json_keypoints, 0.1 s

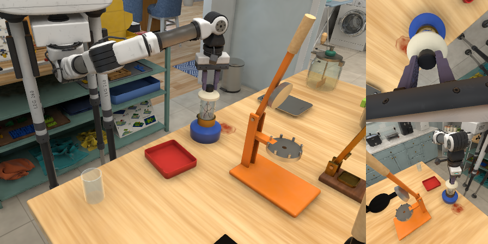R 620 427 1117, -1 1 -100, -31 -95 -1, 30. Camera 1431 -127 1565, -74 41 -53, 46 89 4
{"arm": {"points": [621.0, 426.1, 1237.0, 627.9, 451.2, 1117.2, 612.4, 403.6, 1116.8]}}

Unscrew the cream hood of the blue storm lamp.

{"arm": {"points": [620.4, 425.4, 1234.8, 618.2, 437.2, 1115.0, 621.8, 417.4, 1114.7]}}
